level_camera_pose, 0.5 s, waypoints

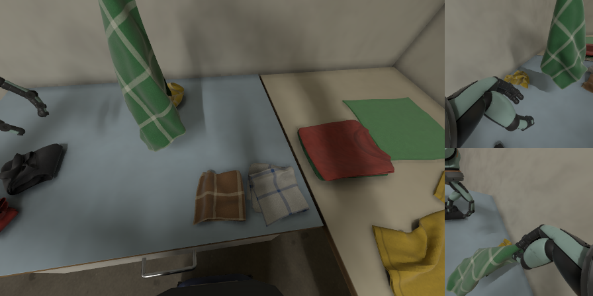R -123 52 279, 1 100 0, -60 0 80, 0, tips 11 40 101, 18 44 104, 5 45 104. L -348 254 235, 48 86 -15, -29 0 -96, 36, tips 13 -15 105, 18 -63 105, 4 -64 105. Base. Head -5 38. Camera 566, 2 82 58, 100 -3 0
R469513320501600500440500580000t500500500i500500500m500500500 L413563309548586485471500404036t500500500i500500500m500500500 B500500500 E500500

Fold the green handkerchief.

R469513319500600500415500553000t506522486i499484491m500491496
